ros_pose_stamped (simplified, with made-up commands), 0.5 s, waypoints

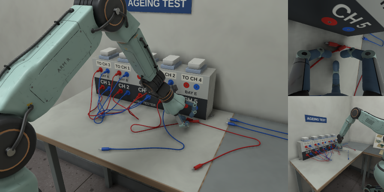R 626 -81 22, 49 -37 -79, -22 -93 30, 25, tips 0 -20 133, 18 10 133, -18 10 133. Base. Camera -153 -468 546, 71 56 -43, 61 -79 -3
pose: {position: {x: 0.6259, y: -0.0806, z: 0.0221}, orientation: {x: 0.944, y: -0.067, z: 0.270, w: 0.178}}
gripper: {position: 0.0250}
thumb: {thumb_x: 0.0000, thumb_y: -0.0204, thumb_z: 0.1326}
index: {index_x: 0.0176, index_y: 0.0102, index_z: 0.1326}
middle: {middle_x: -0.0180, middle_y: 0.0103, middle_z: 0.1327}
base: {forward: 0.0000, left: 0.0000, turn_left: 0.000}

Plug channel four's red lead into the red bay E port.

pose: {position: {x: 0.6342, y: -0.0767, z: 0.0020}, orientation: {x: 0.943, y: -0.081, z: 0.268, w: 0.178}}
gripper: {position: 0.0140}
thumb: {thumb_x: 0.0000, thumb_y: -0.0174, thumb_z: 0.1317}
index: {index_x: 0.0139, index_y: 0.0085, index_z: 0.1309}
middle: {middle_x: -0.0143, middle_y: 0.0087, middle_z: 0.1310}
base: {forward: 0.0002, left: 0.0000, turn_left: 0.000}
